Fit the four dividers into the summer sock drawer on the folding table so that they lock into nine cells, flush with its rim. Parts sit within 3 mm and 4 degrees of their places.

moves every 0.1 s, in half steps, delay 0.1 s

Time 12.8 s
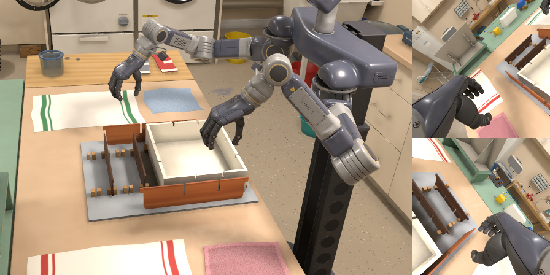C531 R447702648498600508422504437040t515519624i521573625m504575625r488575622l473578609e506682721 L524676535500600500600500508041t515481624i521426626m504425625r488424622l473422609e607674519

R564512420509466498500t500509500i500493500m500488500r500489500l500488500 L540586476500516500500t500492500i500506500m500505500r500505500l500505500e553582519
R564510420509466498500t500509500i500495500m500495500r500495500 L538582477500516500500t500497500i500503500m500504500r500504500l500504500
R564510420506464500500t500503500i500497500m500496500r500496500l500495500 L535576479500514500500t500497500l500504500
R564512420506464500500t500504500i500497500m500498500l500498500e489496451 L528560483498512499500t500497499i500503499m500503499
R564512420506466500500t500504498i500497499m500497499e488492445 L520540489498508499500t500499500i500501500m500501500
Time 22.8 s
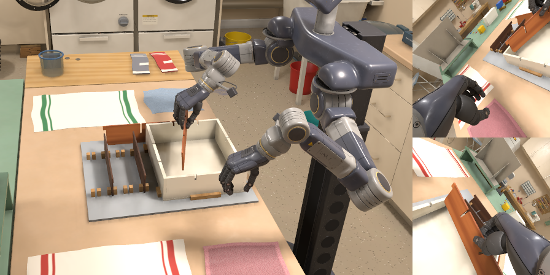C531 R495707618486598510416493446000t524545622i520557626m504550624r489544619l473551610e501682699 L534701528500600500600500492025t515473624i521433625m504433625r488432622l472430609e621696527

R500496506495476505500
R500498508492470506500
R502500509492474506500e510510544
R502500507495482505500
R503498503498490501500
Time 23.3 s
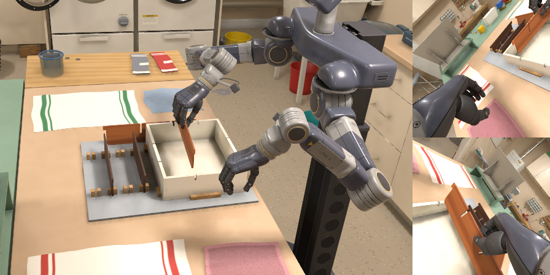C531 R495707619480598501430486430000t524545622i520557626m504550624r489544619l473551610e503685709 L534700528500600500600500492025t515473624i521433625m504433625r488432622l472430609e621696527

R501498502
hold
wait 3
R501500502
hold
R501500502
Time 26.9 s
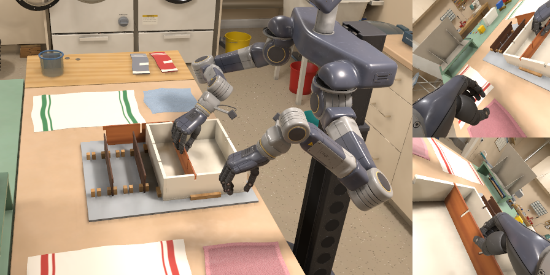C531 R495732619479598499432485428000t524545622i520557626m504550624r489544619l473551610e510700716 L534701528500600500600500492025t515473624i521433625m504433625r488432622l472430609e621696527

hold
Rt496525486i499475488m501494497
Rt498508497i500491497m500498499
Rt500499500i500501500m500501500r500501500l500501500
Rt499498500i500502500m500502500r500503500l500503500
Rt498497500i500503500m500503500r500504500l500504500
Rt498496500i500503500m500504500r500505500l500505500
Rt494489502i500506499m500511501r500511501l500511500
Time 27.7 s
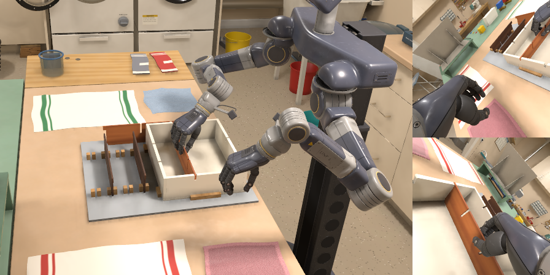C531 R495732619479598499432485428001t524542622i520561627m503553624r489548619l473554609e510700716 L534701528500600500600500492025t515473624i521433625m504433625r488432622l472430609e621696527

Rt493488502i501504499
Rt493492502i501501499r499511502
Rr499508502l500504500
R501496502r499506501
R501478502t499500500
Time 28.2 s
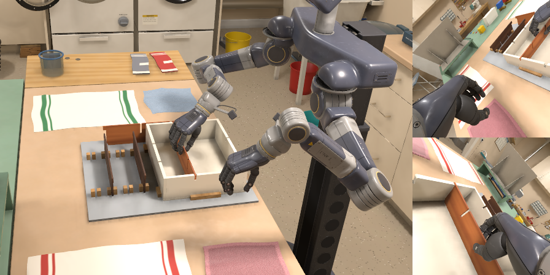C531 R495732619479598499432485428018t516531625i521564626m503563625r488562622l473565609e510700716 L534701528500600500600500492025t515473624i521433625m504433625r488432622l472430609e621696527

R501458504500498500500e487472494
R493440510499492502500
R483432518498482506500
R464452531497468510500t499499500
R450480544494454513500
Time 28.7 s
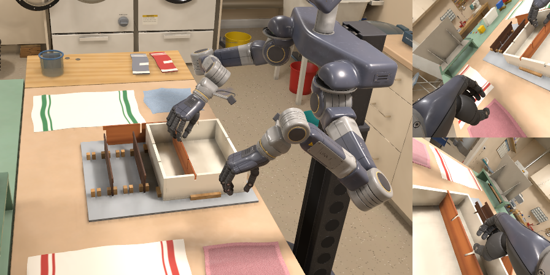C531 R490718622476597496444482419018t516531624i521564626m503563625r488563621l473566610e510692723 L534701528500600500600500492025t515473624i521433625m504433625r488432622l472430609e621696527

R442494550493448517500e548484603
R442496552493448517500e545474585
R445494547494452515500
R448494544494454515500
R449496542494456515500
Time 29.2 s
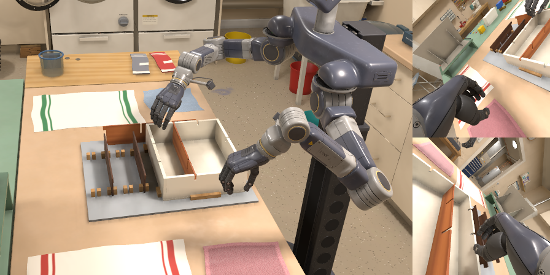C531 R474716635468592477489472404018t515530624i521564626m503563625r488563621l473566610e520687743 L534700528500600500600500492025t515473624i521433625m504433625r488432622l472430609e621696527

R449496540494456515500
R449494542496452515500
R448494546495448517500
R443494546493446517500
R441496546493446517500
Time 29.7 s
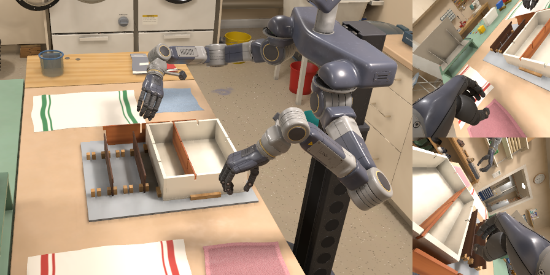C531 R459715646471586457536469412018t515530624i521564626m503563625r488563621l473566610e519695737 L534700528500600500600500492025t515473624i521433625m504433625r488432622l472430609e621696527

R444502543495450517500
R454518537496460515500
R467530528497472512500
R486536515500486506500e483492472
R496532505501496502500e493498488
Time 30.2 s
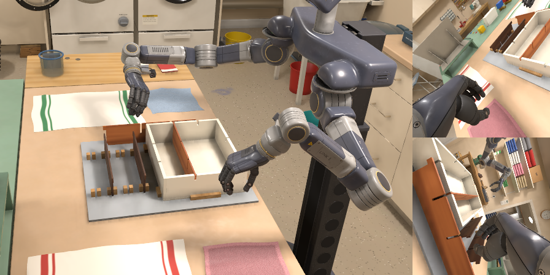C531 R448720653478581445566471431018t515530624i521564626m503563625r488563621l473566610e510690725 L534701528500600500600500492025t515473624i521433625m504433625r488432622l472430609e621696527

R501516504
hold
hold
R502500501
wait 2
R502498499
hold
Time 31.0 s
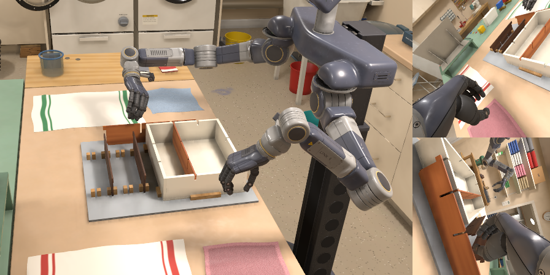C531 R448723654477581445566471431018t515530624i521564626m503563625r488563621l473566610e510691724 L534700528500600500600500492025t515473624i521433625m504433625r488432622l472430609e621696527

hold
hold
R504514501496500499500
R504530501494500498500
R504532501
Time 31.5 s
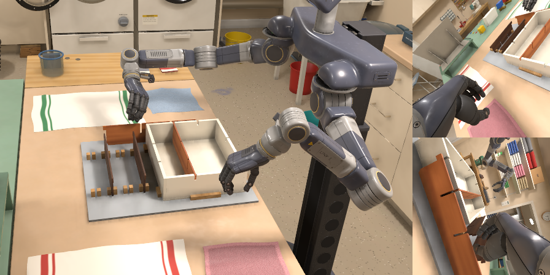C531 R448726653478580444566469431018t515530624i521564626m503563625r488563621l473566610e510693724 L534700528500600500600500492025t515473624i521433625m504433625r488432622l472430609e621696527

R501526502498502499500
R501522504
R500520508
R498516514
R498514520
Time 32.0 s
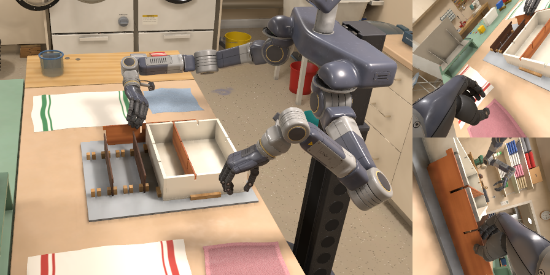C531 R448732655478579443565469431018t515530624i521564626m503563625r488563621l473566610e511695722 L534700528500600500600500492025t515473624i521433625m504433625r488432622l472430609e621696527

R498512522
R500510523
R517506519
R536502518e527516539
R551500516e537522548
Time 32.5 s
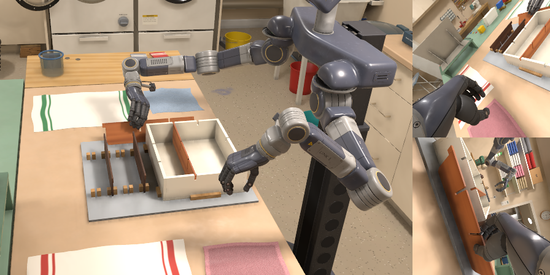C531 R451735660478579443565469431018t515530624i521564626m503563625r488563621l473566610e514698727 L534701528500600500600500492025t515473624i521433625m504433625r488432622l472430609e621696527

R556498516e540526544
R548498513e535522533
R537500510e525514522
R521500506
hold
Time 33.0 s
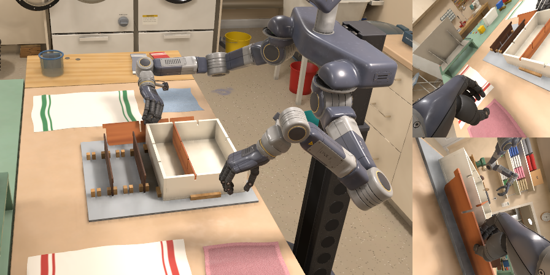C531 R462735663478579443565469431019t515530625i521564626m503563625r488563621l473566610e523703736 L534700528500600500600500492025t515473624i521433625m504433625r488432622l472430609e621696527

hold
Rt500505500i500495500m501496500r500496500l500495500
Rt500506500i500494500m501495500
Ri500494500m500495500r500495500l500494500
Rt500505500i500494500m500495500r500495500l500494500
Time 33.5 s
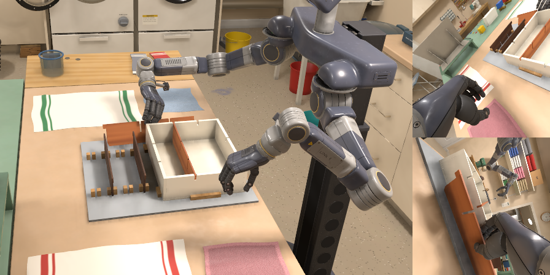C531 R461735663478579443565469431009t515535625i521558626m504559625r488559621l472561610e523703736 L534700528500600500600500492025t515473624i521433625m504433625r488432622l472430609e621696527

Rt500505500i500494500m500495500r500495500l500494500
Rt500500499i500499500m500495500r500495500l500494500
Rt500500499m500495500r500495500
Rt502519493i499488495m500497498r500494500l500496500
Rt504535484i498479491m500494495
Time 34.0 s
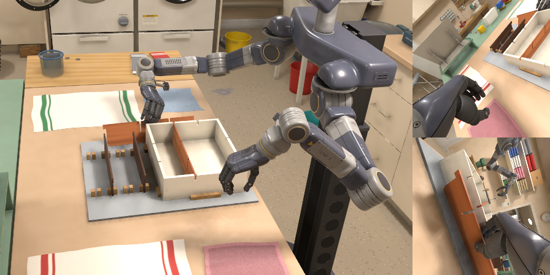C531 R461735663478579443565469431002t515537624i521556626m504551625r488551622l472553610e523703736 L534700528500600500600500492025t515473624i521433625m504433625r488432622l472430609e621696527

Rt506544475i498473487m501492494
R504496501t505540476i496472486m501491495
R503482503t503538477i495470485
R501458502i497469484m500489493
R502430501m500488493r501493496
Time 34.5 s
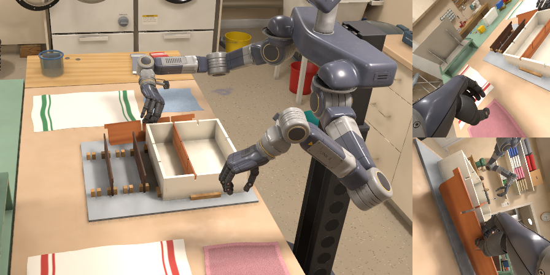C531 R461730663478579443565469431000t517542623i522557626m504553624r487550622l472551610e523701737 L534700528500600500600500492025t515473624i521433625m504433625r488432622l472430609e621696527

R504408499e488464513
R512398493500506500500e494462521
R525406484502516499500m502489494r501496498e508470529
R545438471507534496500
R564472458510548494500
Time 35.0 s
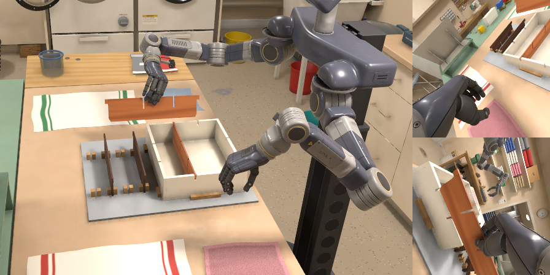C531 R466707659471582450554471421000t517542623i521557626m506552624r487548621l472551610e525694744 L534700528500600500600500492025t515473624i521433625m504433625r488432622l472430609e621696527

R570492451510554493500
R570498451510554493500t502537477e531478538
R565500452510550494500e512454530
R562500455508544494500e492452512
R560498457508542494500e472460494
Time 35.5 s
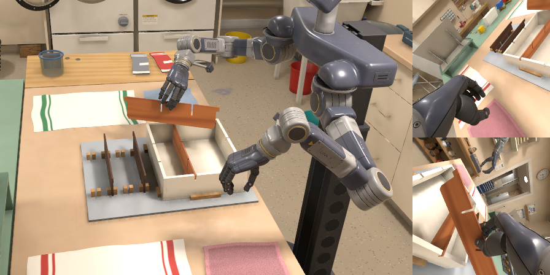C531 R484707647458588476510478403000t518542623i521556626m506552624r488548621l472551610e531687753 L534700528500600500600500492025t515473624i521433625m504433625r488432622l472430609e621696527

R557500458508544494500t501537478e454466472
R557500458508546494500
R560498457510548494500
R561498453510552494500
R562498449510556494500
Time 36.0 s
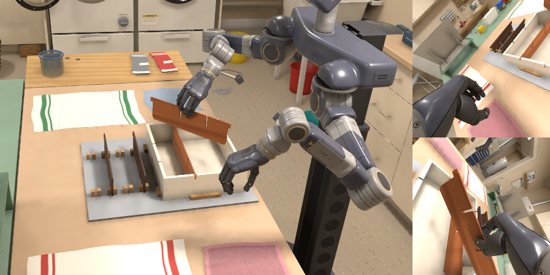C531 R500707636458591503467488406000t518542623i521556626m506552624r488548621l472551610e511678734 L534700528500600500600500492025t515473624i521433625m504433625r488432622l472430609e621696527

R562498449510556494500
R561498453510552494500t500536478r501496498e453454310
R557498458510548494500e478438334
R544498471507536496500e497444383
R528498483505522497500e504456433
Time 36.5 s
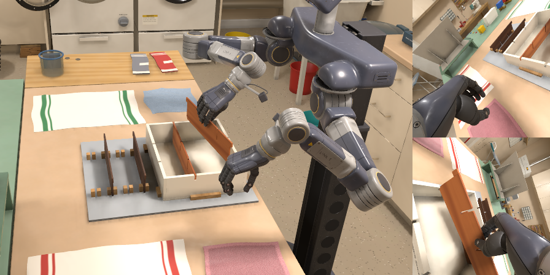C531 R515707624469591528429497430000t517542623i521556626m506552624r488547621l472551610e500665689 L534701527500600500600500492025t515473624i521433625m504433625r488432622l472430609e621696527

R514500496502510499500
hold
R501500504501500498500
hold
R502498501500500500500t499536478
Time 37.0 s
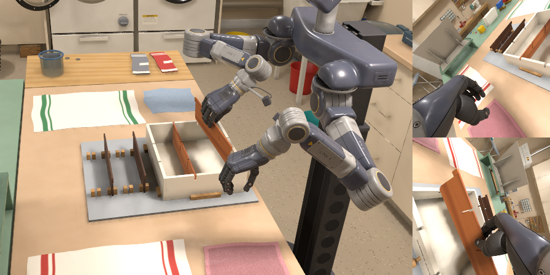C531 R517707624472591530426499433000t517542623i521556626m506552624r488547621l472551610e500662685 L534701528500600500600500492025t515473624i521433625m504433625r488432622l472430609e621696527

Rt502535479
hold
Rt501536479
Rt500536479
Rt499536479
Rt499536478
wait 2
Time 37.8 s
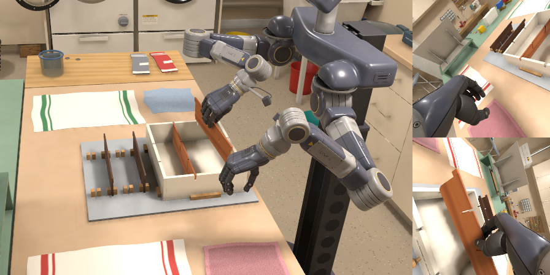C531 R517707623472591530426499433000t517541623i521556626m506552624r488547621l472551610e500662685 L534701528500600500600500492025t515473624i521433625m504433625r488432622l472430609e621696527

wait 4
R501500504
hold
hold
R501500504500502500500
R500506506499508502500e501486496
R500516508497514503500e505474489
